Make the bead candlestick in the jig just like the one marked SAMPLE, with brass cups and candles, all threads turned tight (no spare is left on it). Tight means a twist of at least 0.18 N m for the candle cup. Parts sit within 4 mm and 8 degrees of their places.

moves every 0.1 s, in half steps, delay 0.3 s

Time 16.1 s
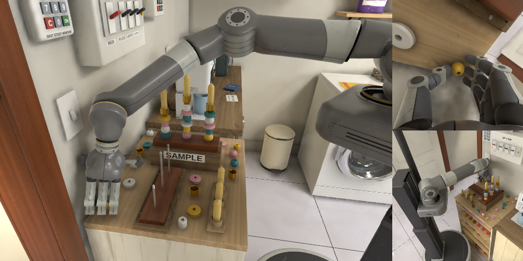C529 R435635386484597484522488403029t500474676i530525678m500526678r470525678e528523429

R500490500t500506499m500493498
R504478500500502500500t500505499
R510466502502506499500i500499500m500492498r500499500
R526454506505518497500t500505498
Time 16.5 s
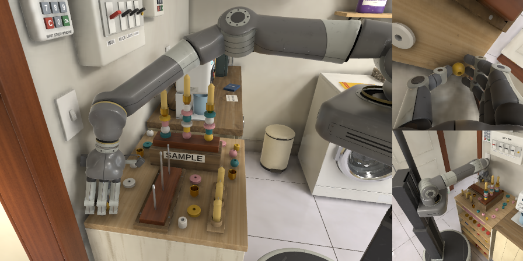C529 R435634386484597484522488403026t500477675i530521677m500526678r470521677e528522429

R549446510509536495500e518420513
R564440522510550493500m500491498
R569436536509562488500
R566434546506568486500
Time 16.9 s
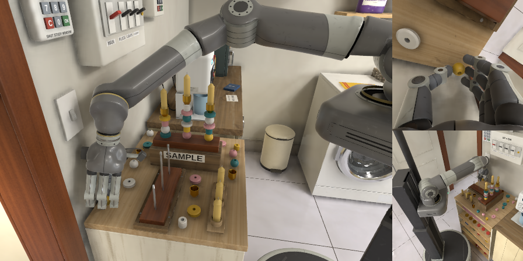C529 R439626386484598489512491401026t500477675i530520677m500526678r470520677e531510431

R558432553501570486500
R555432561497570490500
R559436564497570495500
R562440564498568501500e563428528
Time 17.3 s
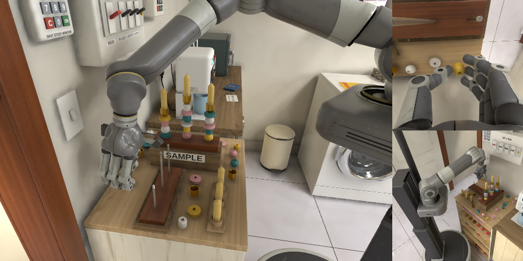C529 R454612395489599501464496407026t500477675i530520677m500526678r470520677e538490433

R565442563499566507500e571424523
R566448560503560510500e572420507
R564460552507550512500
R550476534507534512500
